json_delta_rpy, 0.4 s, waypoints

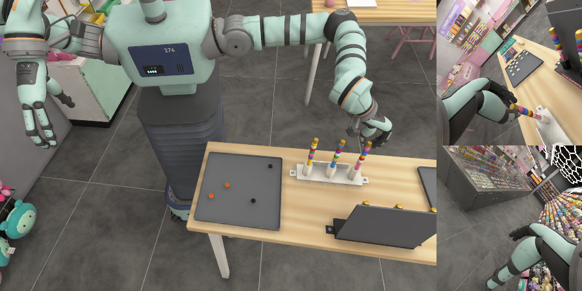R 528 -84 1250, 0 0 -100, 100 0 0, 81, tips 13 -10 103, 18 89 104, 3 90 105. L 398 588 988, -1 0 -100, 1 -100 0, 11, tips 13 -28 105, 20 -51 106, 5 -51 106. Base. Camera 866 249 1592, -62 -9 -78, -3 100 -9

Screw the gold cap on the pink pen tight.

{"right": {"position": {"x": -0.6, "y": 0.7, "z": 0.7}}, "left": {"position": {"x": -0.7, "y": 1.2, "z": 1.2}, "rotation": {"roll": 0.2, "pitch": -0.5, "yaw": 10.2}, "grip": 0.00, "thumb": {"thumb_x": 0.3, "thumb_y": -7.1, "thumb_z": -1.6}, "index": {"index_x": -1.1, "index_y": 4.5, "index_z": -1.2}, "middle": {"middle_x": 0.1, "middle_y": 5.5, "middle_z": -2.0}}, "base": {"forward": -0.1, "left": 0.0, "turn_left": 0.0}}
